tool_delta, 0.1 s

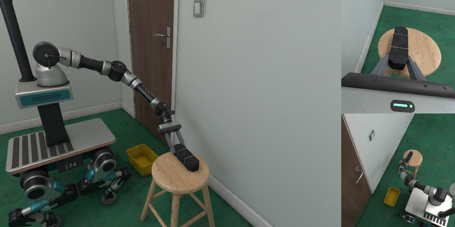R 63 643 884, 40 57 -72, -88 0 -48, 57. Camera 1120, 1 43 90, 100 -2 0

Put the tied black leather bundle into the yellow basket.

R515500489500500500490
